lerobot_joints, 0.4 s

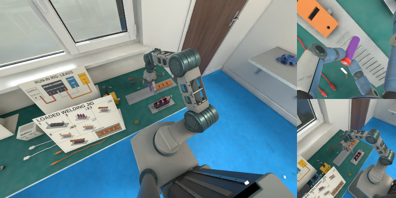R joints 84 -93 40 84 0 55 -85, 529 -96 107, 2 0 -100, -7 100 0, 13, tips 0 -16 157, 107 0 152, 0 16 157, -107 0 151. Torso joints 538. Base. Head -23 57. Camera 4 136 767, 50 -21 -84, -39 -92 0
{"j1.pos": 84.3, "j2.pos": -93.1, "j3.pos": 39.7, "j4.pos": 84.2, "j5.pos": 0.1, "j6.pos": 55.1, "j7.pos": -85.4, "grip.pos": 8, "thumb_x.pos": 0.0, "thumb_y.pos": -15.6, "thumb_z.pos": 157.2, "index_x.pos": 106.5, "index_y.pos": 0.0, "index_z.pos": 151.5, "middle_x.pos": 0.0, "middle_y.pos": 16.5, "middle_z.pos": 157.5, "ring_x.pos": -107.5, "ring_y.pos": 0.0, "ring_z.pos": 151.0, "t1.pos": 538.2, "forward.pos": 0.0, "left.pos": 0.0, "turn_left.pos": 0.0, "pan.pos": -22.8, "tilt.pos": 57.3}

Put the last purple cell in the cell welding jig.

{"j1.pos": 100.6, "j2.pos": -111.3, "j3.pos": 26.6, "j4.pos": 104.4, "j5.pos": 0.6, "j6.pos": 43.7, "j7.pos": -83.8, "grip.pos": 0, "thumb_x.pos": 0.0, "thumb_y.pos": -8.0, "thumb_z.pos": 153.4, "index_x.pos": 99.7, "index_y.pos": 0.0, "index_z.pos": 154.4, "middle_x.pos": 0.0, "middle_y.pos": 3.8, "middle_z.pos": 151.5, "ring_x.pos": -100.7, "ring_y.pos": 0.0, "ring_z.pos": 154.1, "t1.pos": 539.8, "forward.pos": 0.0, "left.pos": 0.0, "turn_left.pos": 0.0, "pan.pos": -22.8, "tilt.pos": 57.2}
